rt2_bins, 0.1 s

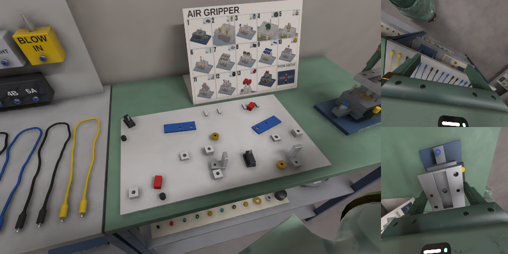R 299 -748 1001, 2 1 -100, -99 13 -2, 84. L 268 410 1123, 0 0 -100, 0 100 0, 110. Base. Head -29 49. Camera 156 -38 1318, 58 -32 -75, -48 -88 0

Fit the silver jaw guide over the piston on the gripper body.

0 127 128 124 128 128 126 84 128 128 128 128 128 128 0 128 128 128 128 128
